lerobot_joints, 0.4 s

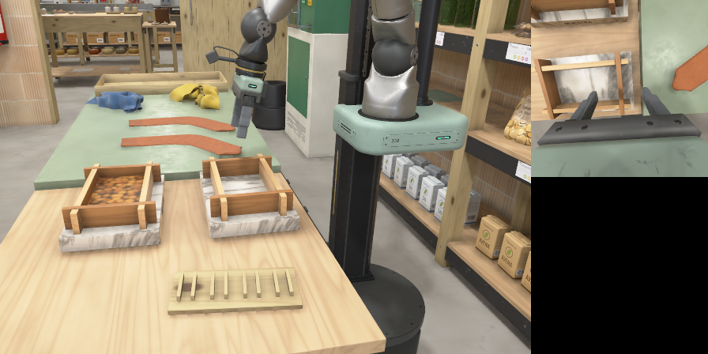R joints 50 22 -24 122 11 27 9, 177 -440 149, 0 -21 -98, -100 0 0, 80. Torso joints 495. Camera 1165 -585 443, -90 19 -39, 20 98 1
{"j1.pos": 50.3, "j2.pos": 21.6, "j3.pos": -23.9, "j4.pos": 122.1, "j5.pos": 11.2, "j6.pos": 26.9, "j7.pos": 8.5, "grip.pos": 73, "t1.pos": 494.7}

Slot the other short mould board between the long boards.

{"j1.pos": 48.0, "j2.pos": 18.1, "j3.pos": -26.3, "j4.pos": 120.5, "j5.pos": 8.3, "j6.pos": 32.0, "j7.pos": 10.9, "grip.pos": 73, "t1.pos": 494.6}
